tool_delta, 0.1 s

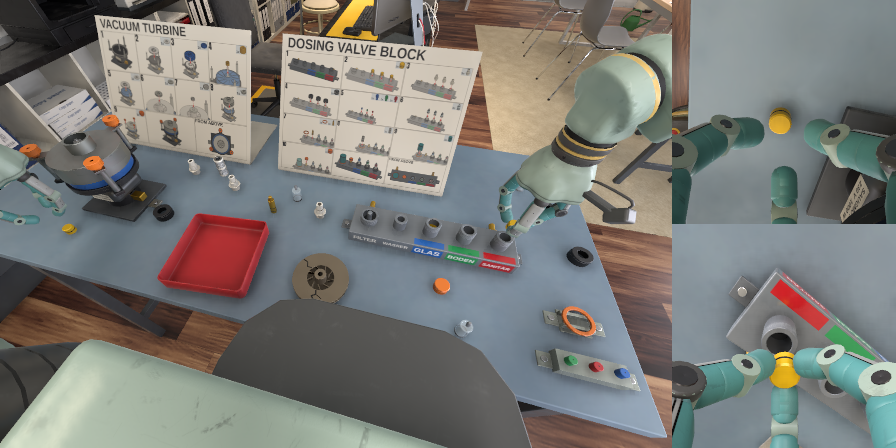R 317 380 297, 0 100 0, -100 0 9, 14, tips 0 -15 146, 13 8 146, -13 8 146. L -586 418 360, 0 100 -1, -47 1 88, 30, tips 0 23 146, 20 -11 147, -20 -11 147. Base. Head 14 52. Camera 486, 0 79 61, 100 0 0

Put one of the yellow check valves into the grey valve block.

R500500500500500500486t500510495i488494494m512494494 L501501504500500499501t500499500i500500500m500500500
